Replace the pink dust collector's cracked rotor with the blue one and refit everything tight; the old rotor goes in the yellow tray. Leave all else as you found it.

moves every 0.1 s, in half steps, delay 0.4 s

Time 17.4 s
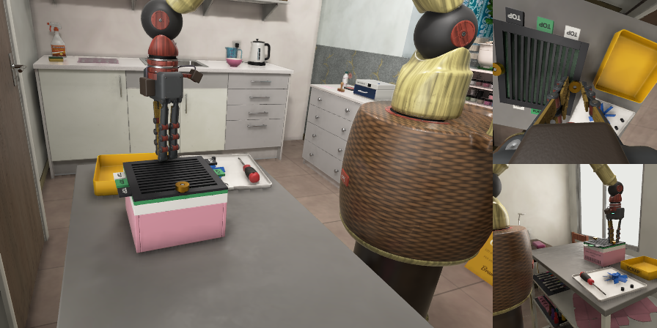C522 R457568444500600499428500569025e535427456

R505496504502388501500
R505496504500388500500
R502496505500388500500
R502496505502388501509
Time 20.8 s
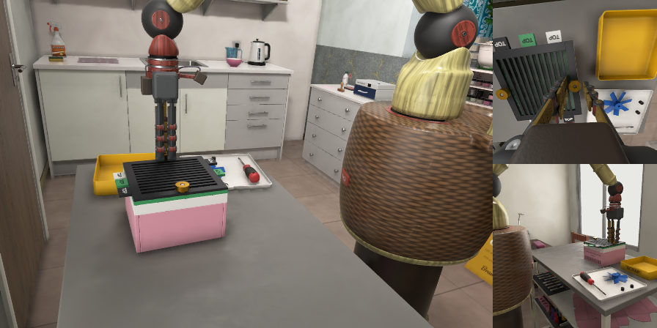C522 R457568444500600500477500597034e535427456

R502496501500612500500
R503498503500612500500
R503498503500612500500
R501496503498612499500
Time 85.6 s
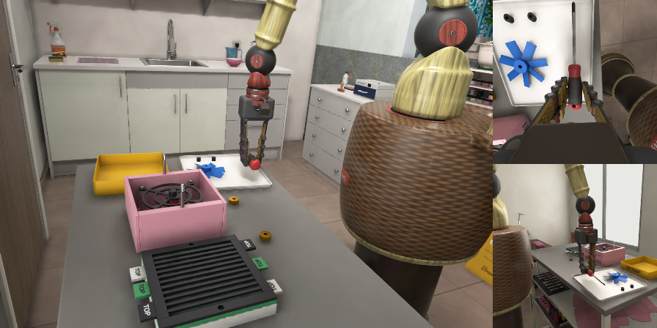C522 R510586494499600500596501528031e552421484

R465486490492452494500
R461490488492448494500
R461490488492448494500
R462490487492448494500
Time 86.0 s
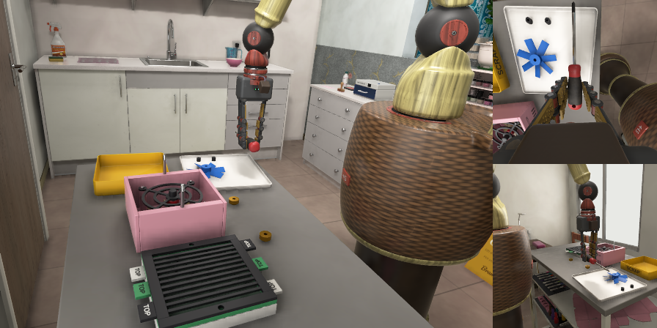C522 R507574493501600498593500537031e557414482

R460492488492448492500
R460494488493450491500
R458492487493450491500
R460492488495448491500
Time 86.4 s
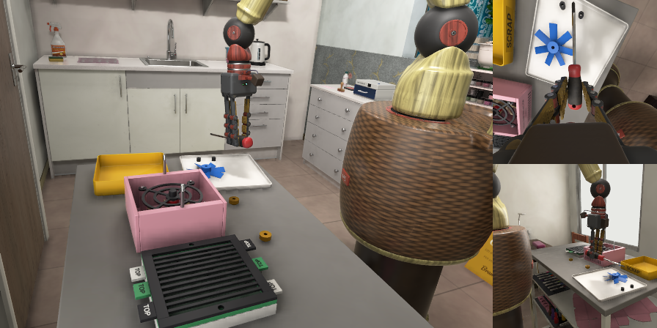C522 R499572490507599493572499569031e552417482

R461492488497448492500
R461492488497448490500
R461490488497448490500
R459492490499448491500
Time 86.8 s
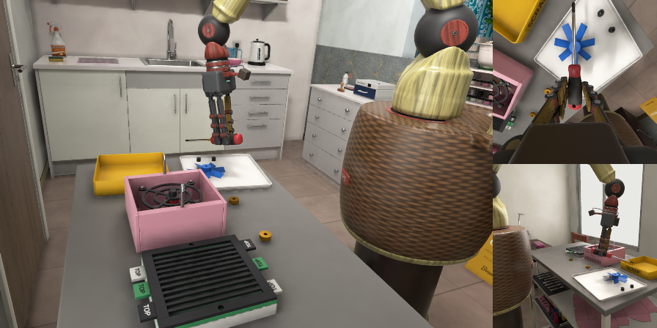C522 R489571487518598492541500591031e543422481

R459492490502448490500
R459492490502448490500
R461492490504450491500
R461492490506450492500
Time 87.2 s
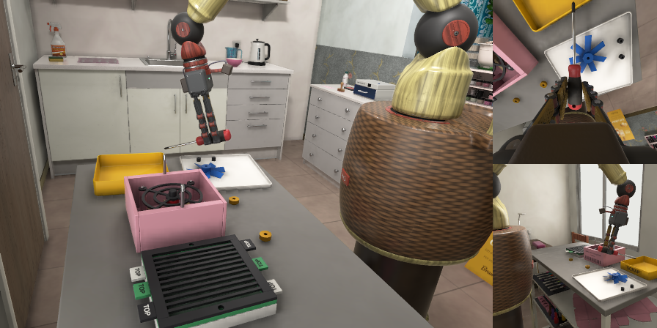C522 R480570485527596499502501600031e535428477

R461492490506448492500
R459492490505448493500
R459492490505448493500
R458492491507448494500
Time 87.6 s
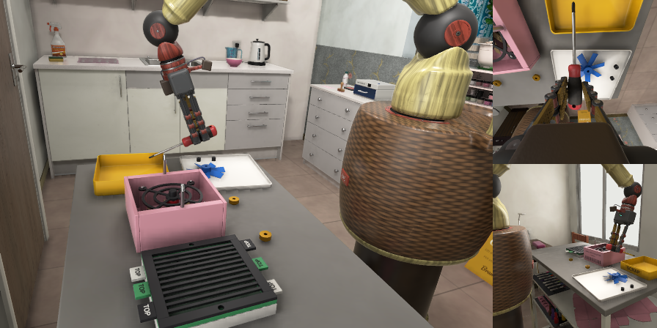C522 R471569482533594512464500593031e528435471

R460492492509448493500
R458492491510448496500
R458492491510448497500
R457490493510448497500
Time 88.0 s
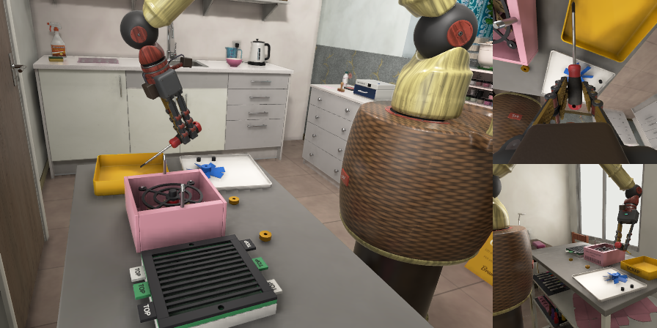C522 R461568480531591529431501572031e524440464

R458490491510448497500
R458492491512448498500
R458492491511448500500
R456492491510446502500
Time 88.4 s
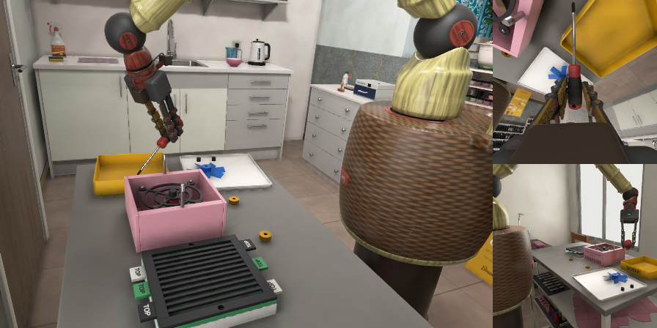C522 R451567477520587546408500540031e522443456

R459490490510446502500
R463492489509448504500
R469494487508452506500
R486500477506468502500
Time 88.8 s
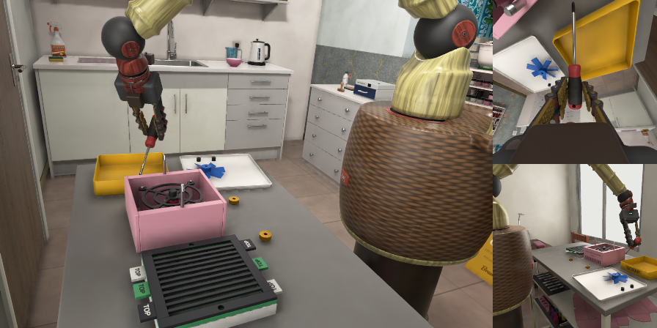C522 R442565475501582557400501502031e523443451

R503502467498488499500
R511492463488498497500
R516476466479500493500
R520462467472500489500
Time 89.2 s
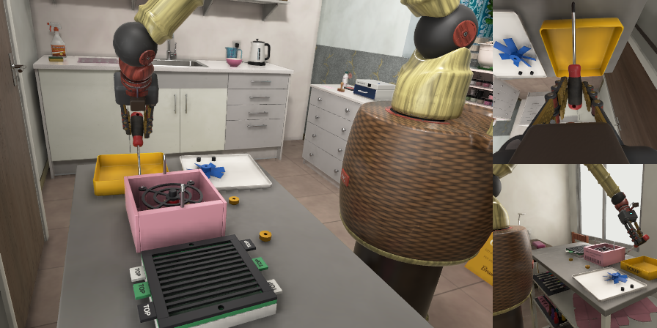C522 R433564471477577559407500463031e526441448

R523458464467500484500
R520458461466502484500
R521462459466502484500
R521468455463500485500
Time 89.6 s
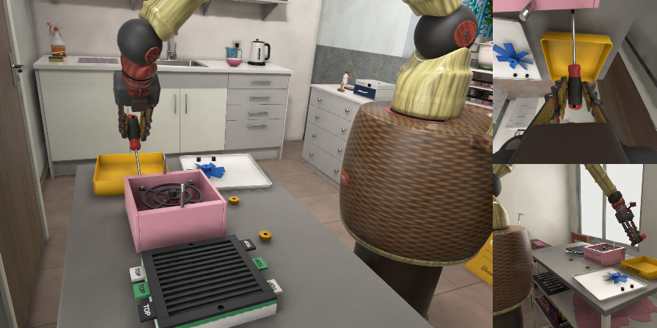C522 R434563464475581553409500458031e529437446

R522472453463500485500
R523476453463500485500
R523478455465500486500
R519480465472500489500
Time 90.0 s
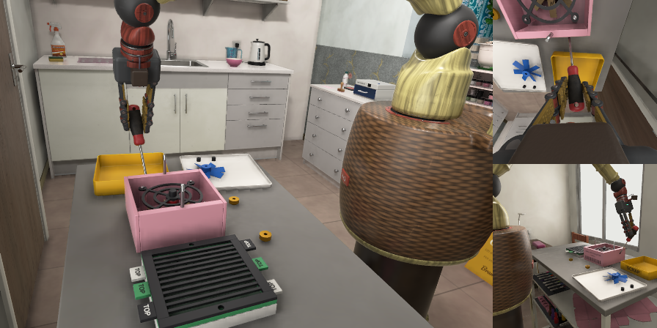C522 R438555455485593533409500458031e532428450

R514482476482502492490
R509488489489502495500
hold
R503496503497500497500
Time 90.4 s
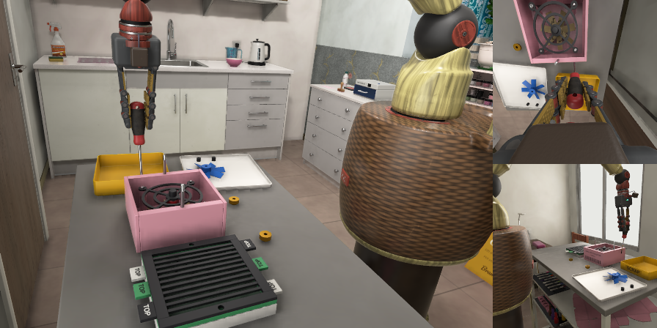C522 R443550445496600509409500458030e534424454

hold
hold
hold
hold
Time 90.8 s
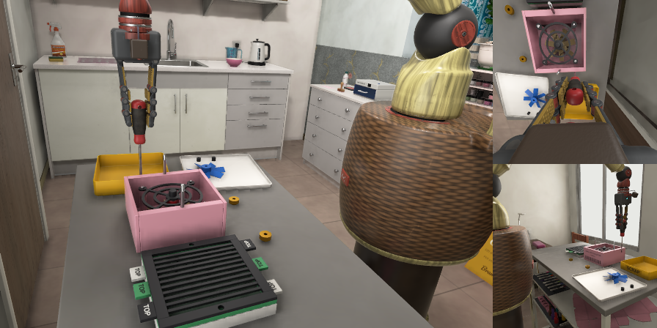C522 R444549441499600501409500458030e534423455

hold
hold
hold
R505496504
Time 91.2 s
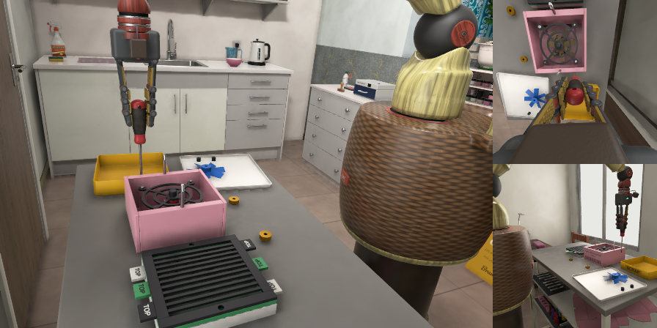C522 R444549441501600500409501458029e534424455

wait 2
R502496501
R502496501500502500500
R500490506499518502500
R498482510499538502500
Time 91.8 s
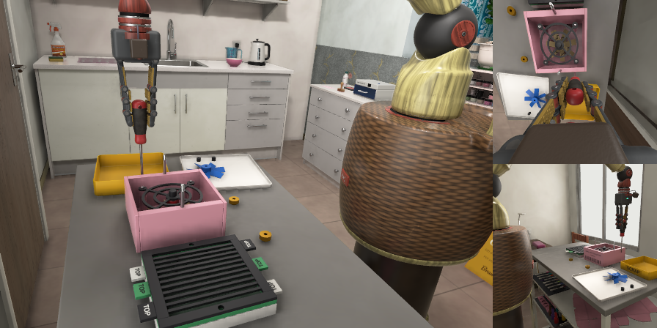C522 R445549441501600500409501458029e534424455

R501478509500568500500
R502478505500594500500
R501480503500606500500
R501480503501608498500
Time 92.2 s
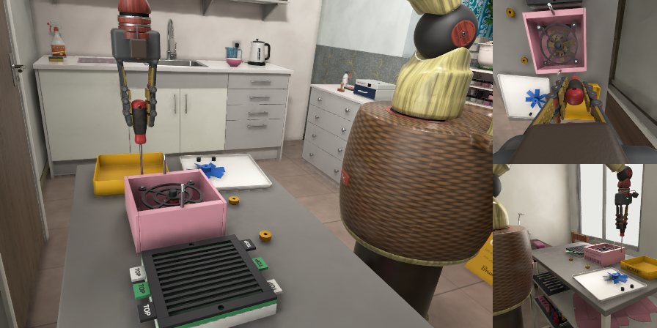C522 R444548442500600500407500463029e534424455

R503480503501608498500
R504480502500608500500
R504482502500608500500
R504484500498608499500
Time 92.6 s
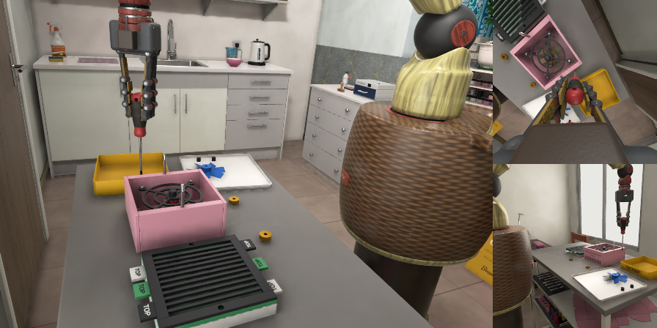C522 R444544443500600500403500526029e535422456

R503486497498608499500
R503486497500608500500
R505488493500608500500
R506492490500608500500
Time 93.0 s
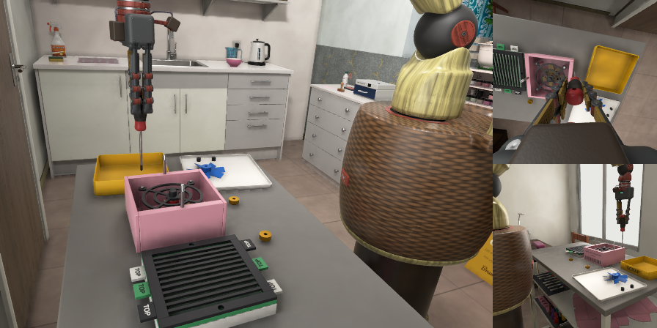C522 R444541443500600500453500588029e536421456

R506494490500608500500
R506494490498608499500
R507496488498610499500
R507496488500610500500
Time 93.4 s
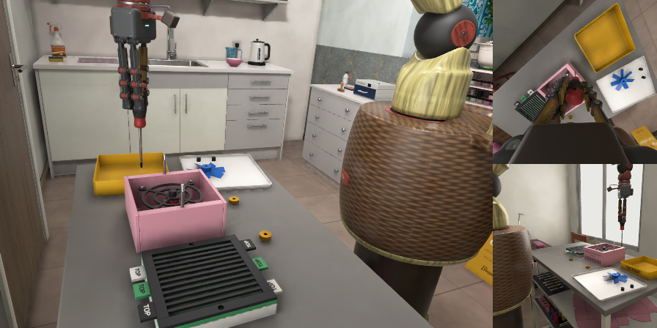C522 R444539441500600500532500595029e537420456

R508496486500608500500
R508496486498608499500
R508496486498608499500
R507496488500608500500
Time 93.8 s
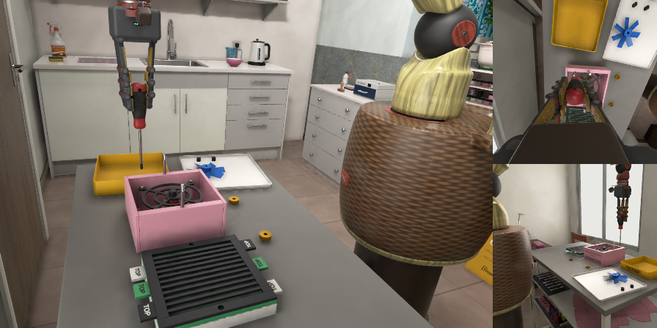C522 R445538438500600500591500542029e538419455

R507496488501608498500
R507496488500602500500
R503496493500564500500
R503496499
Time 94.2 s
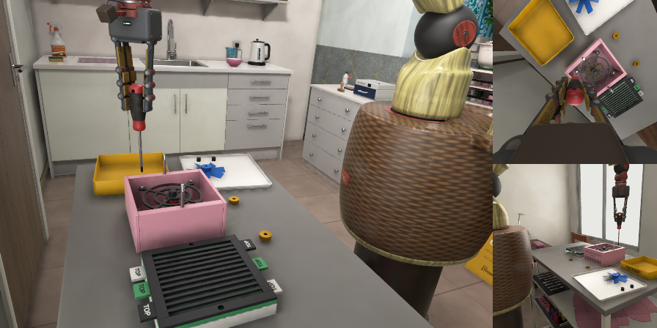C522 R446538435500600500593500462029e539419453

hold
hold
R505508504500506500500
R504522506500510500500
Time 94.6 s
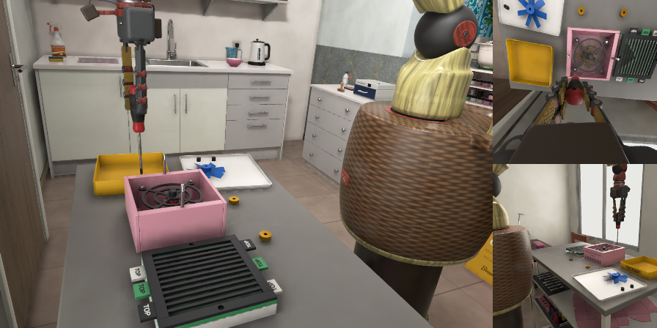C522 R447538432500600500548500413029e539419452

R504528506499508502500
R502524505499504502500
R503516503500502500500
R504512502
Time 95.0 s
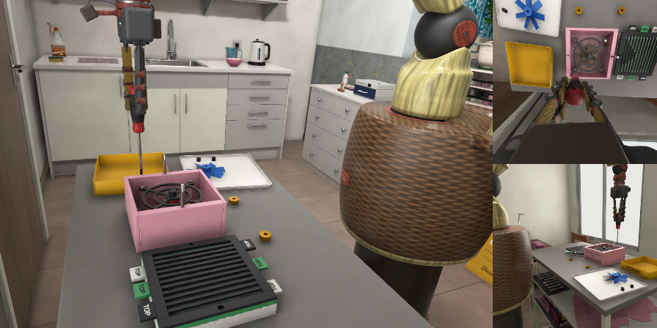C522 R447539432500600500546500411029e539419452

R504508502
R504506502
R503502503
hold
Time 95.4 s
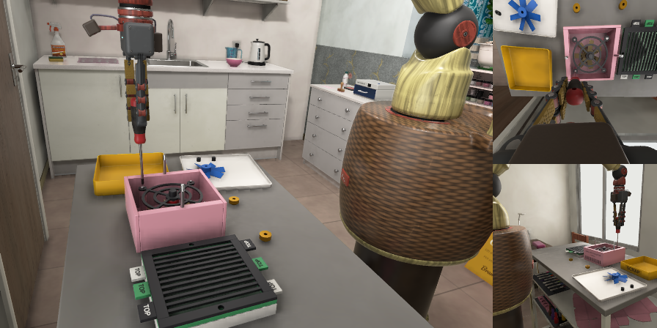C522 R447545433500600500542500409029e537422451

hold
R503504503500476500500
R503504503500452500500
R503504503500442500500
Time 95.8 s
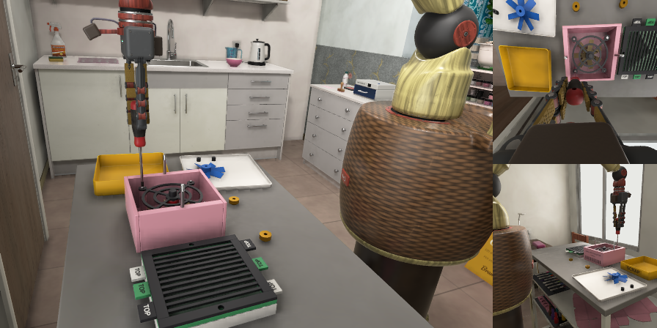C522 R447547432500600500542500409029e536422451

R503504503502438501500
R503504503502416501500
R501502503500392500500
R501502503500382500500
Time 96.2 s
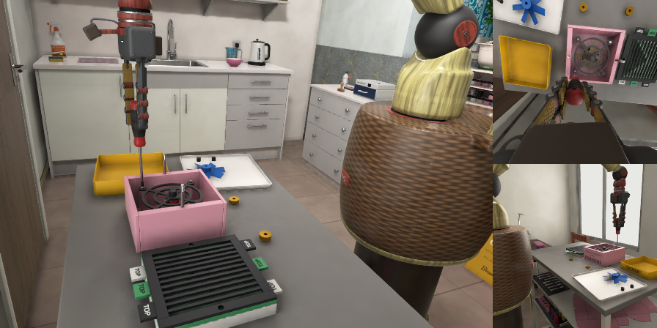C522 R447547432500600500557500418029e536423451

R504502502499380502500
R504502502501378503500
R504502500501378503500
R504502502500380500500
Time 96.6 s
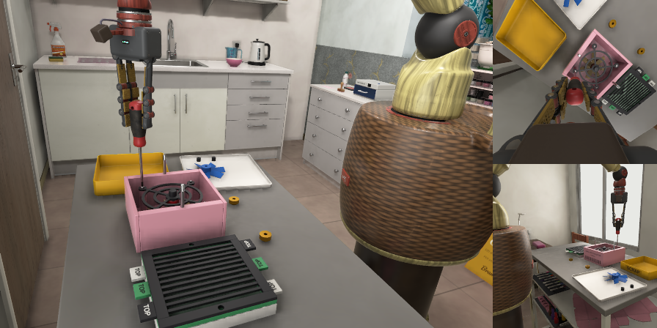C522 R447547432500600500594499466029e536423451

R504502502500380500500
R504502502500378500500
R506502500499378502500
R506502500499380502500
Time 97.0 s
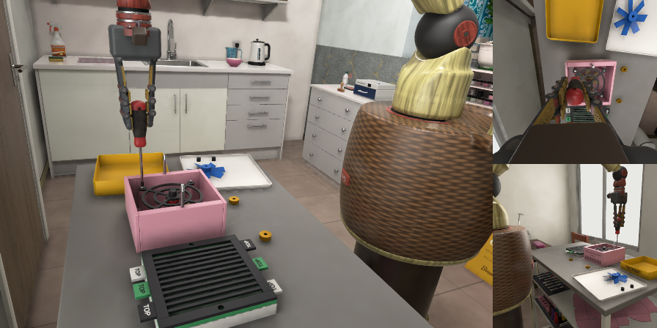C522 R447547432500600500585500553029e536423451

R506502502500380500500
R506502502500378500500
R506502502500378500500
R506502502500380500500
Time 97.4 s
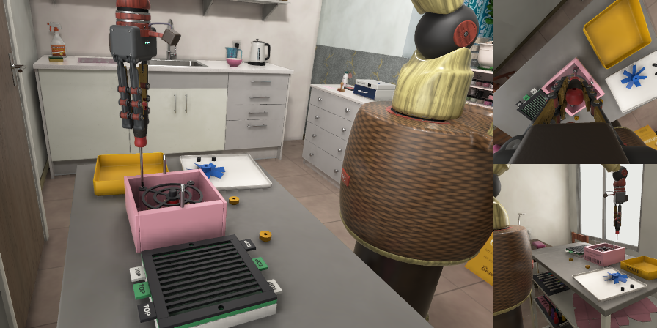C522 R447547432500600500512500599029e536423451

R506502502500380500500
R505502504500378500500
R505502504500378500500
R505502504500380500500
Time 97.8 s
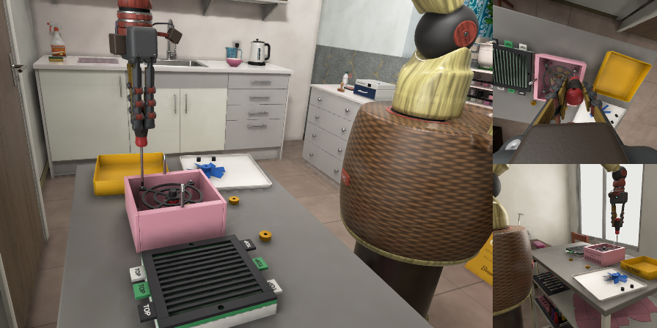C522 R447547432500600500430500571029e536423451

R505502504502380501500
R505502504501378503500
R505502504500378500500
R502502505500380500500
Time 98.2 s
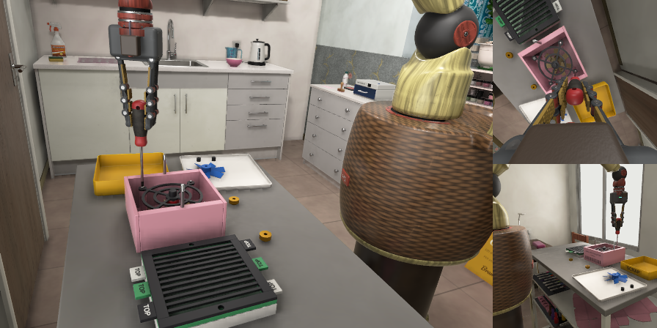C522 R448547432500600500401500489029e536423451

R502502505500388500500
R505502504502428501500
hold
hold
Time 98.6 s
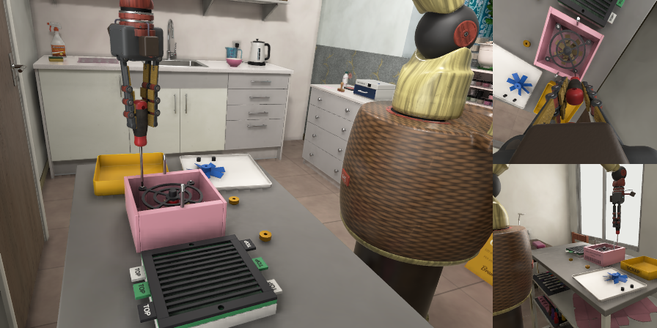C522 R448546432500600500447500415029e537423451

R503502503500498500500
hold
hold
R503494503
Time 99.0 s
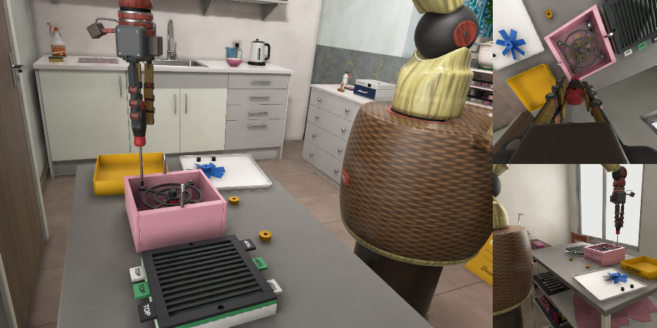C522 R448546432500600500497500400029e537422451

R506488502502508501500
R506486502500550500500
R504490502500594500500
R504496502500614500500
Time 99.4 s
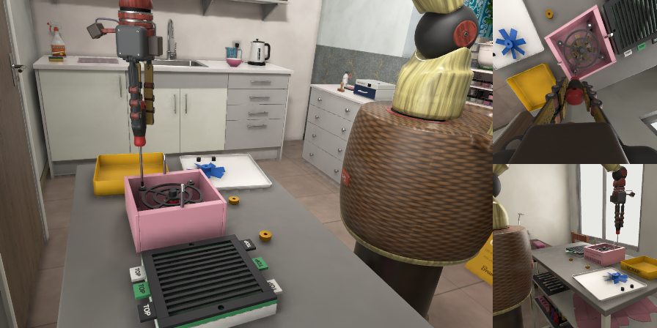C522 R447546432500600500498500400029e537423451

R502496501500618500500
R503496499500620500500
R503496499501620498500
R503496499498618499500
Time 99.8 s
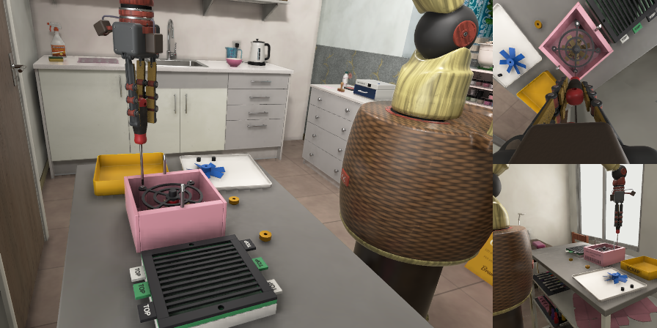C522 R448545432500600500462500407029e538422451

R502496501498618499500
R503496503500620500500
R501496503500620500500
R502496501500620500500
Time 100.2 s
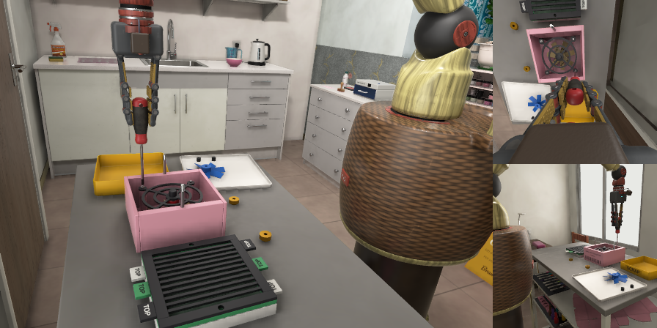C522 R448545432500600501404500471029e537422451

R500496500501620498500
R499498502500618500500
R501498503500618500500
R503496503498620499500
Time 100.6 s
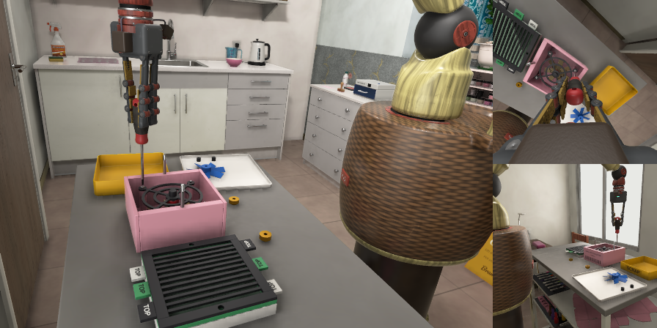C522 R448545432500600500418500557029e537422451

R502494505498620499500
R500494504500618500500
R500496504500618500500
R503496503500620500500
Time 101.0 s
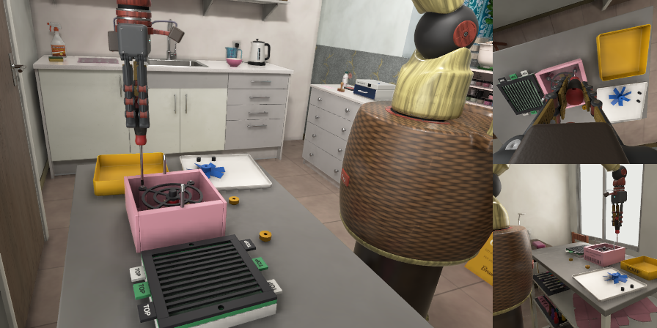C522 R447545432500600501493499600029e537422451

R503496503500620500500
R503496503500620500500
R505498504500610500500
R503504503500568500500
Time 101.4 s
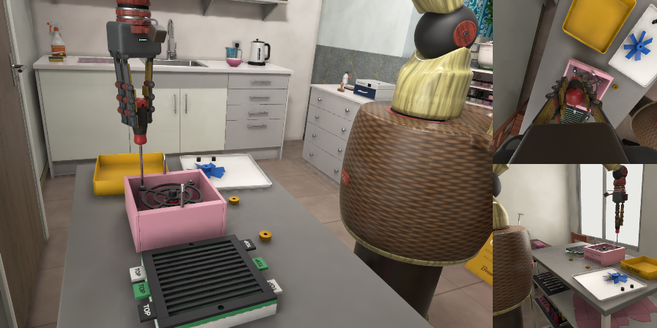C522 R447545432500600500574500568029e537423451

R503508503500516500500
R502506501500456500500
R502502501500406500500
R502502501499384502500
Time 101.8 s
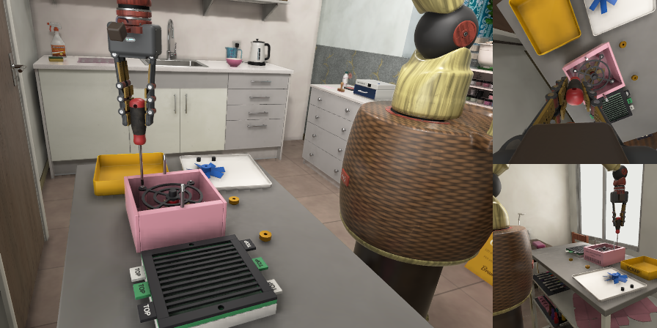C522 R447545432500600500599500487029e537422451

R504502502499380502500
R504502502499378502500
R503502499500378500500
R503502499500378500500
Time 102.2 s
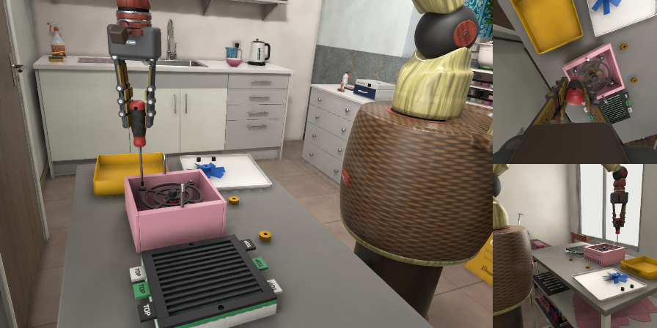C522 R447546432500600500599500511029e536423451

R504502500500378500500
R506502502499378502500
R507502503499380502500
R506502502500380500500
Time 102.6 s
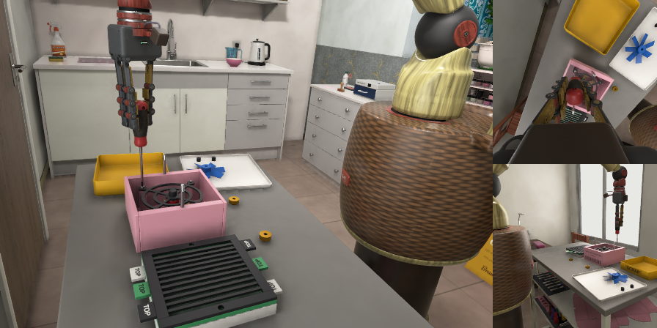C522 R447546432500600500553500584029e536423451

R506502502500378500500
R506500502502378501500
R506500502502378501500
R505500504500378500500
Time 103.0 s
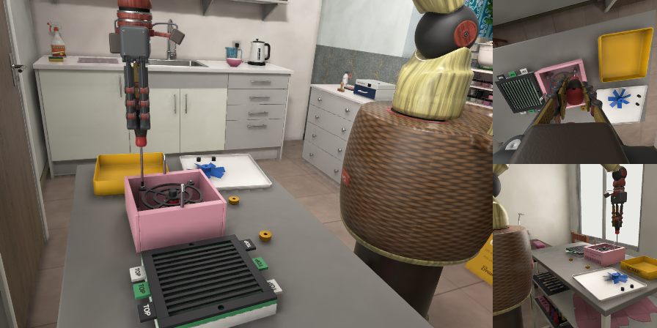C522 R447546432500600500467500595029e537423451

R505500504500378500500
R505500504500380500500
R505500504502380501500
R505500504502378501500
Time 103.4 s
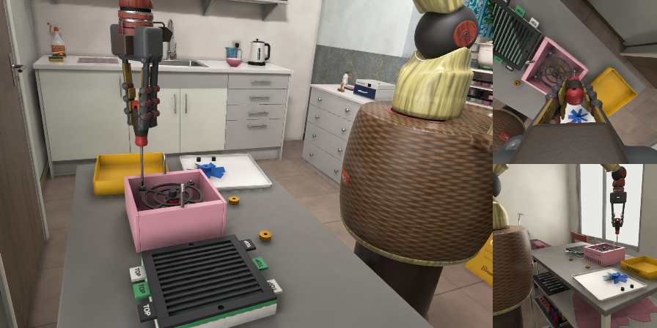C522 R448546432500600500406500533029e537423451

R503500503502378501500
R502500505500378500500
R502500505500386500500
R503500503500428500500
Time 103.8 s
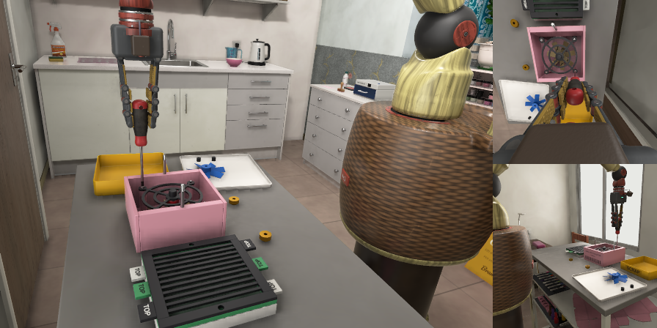C522 R448546432500600500415500447029e537423451

hold
hold
R503500503500498500500
hold
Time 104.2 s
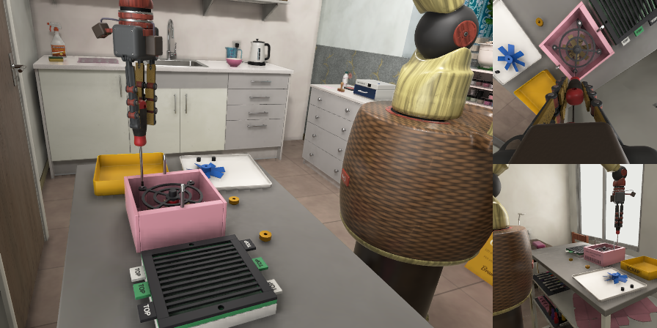C522 R448546432500600500487500401029e537423452

hold
R503492503
R504486502502508501500
R504486502502550501500
